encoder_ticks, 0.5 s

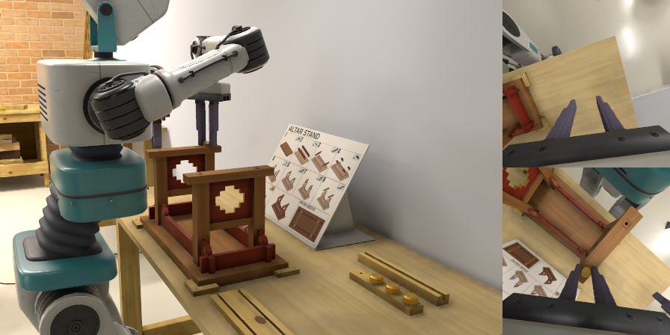R joints 112 -6 -91 82 -69 89 57, 365 109 245, 1 1 -100, -51 86 0, 27. L joints 100 95 -93 125 -87 97 20, 310 419 159, 0 1 -100, 17 98 1, 49. Torso joints 340. Base. Camera -170 -1189 494, 45 86 -22, 89 -46 1
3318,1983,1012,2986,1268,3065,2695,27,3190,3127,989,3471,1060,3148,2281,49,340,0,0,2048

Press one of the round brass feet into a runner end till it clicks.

3322,1983,1016,2983,1275,3073,2693,0,3191,3127,991,3472,1062,3150,2281,49,339,0,0,2048
